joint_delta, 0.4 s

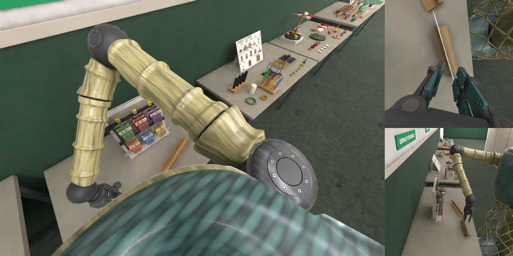R joints 103 -2 48 117 -93 -50 -128, 449 130 177, -3 -7 -100, -89 46 -1, 30. Torso joints 819. Base. Head -43 54. Camera 104 -50 938, 43 -41 -81, -68 -73 0

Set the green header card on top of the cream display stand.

R480472465488421550294500
